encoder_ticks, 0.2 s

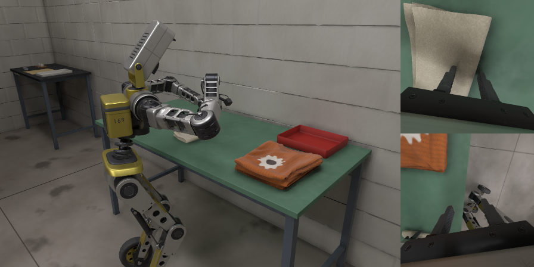R joints 98 71 -71 132 -70 108 -66, 298 -261 1033, 0 0 -100, -76 -65 0, 59. L joints 86 34 -103 101 82 -89 82, 421 168 829, -5 22 -97, 23 -95 -22, 46. Torso joints 372. Base. Camera -241 -1408 1506, 36 86 -36, 92 -40 -2
3162,2857,1239,3545,1255,3273,1292,59,3030,2437,877,3192,2982,1040,2977,46,372,0,0,2048

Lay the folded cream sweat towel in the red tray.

3162,2857,1239,3545,1255,3273,1292,59,3020,2435,873,3187,2972,1049,2977,46,372,0,0,2048
